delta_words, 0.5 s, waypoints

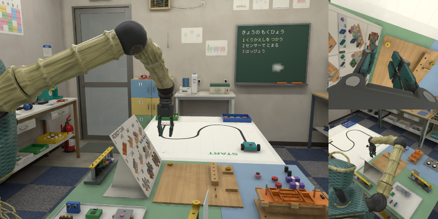R 3 379 1404, -1 100 -1, 99 1 -13, 40. Base. Camera 1309, 0 18 98, 100 1 0

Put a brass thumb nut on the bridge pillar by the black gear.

R right 20 down 133 away 2 tipright 1 B500500500
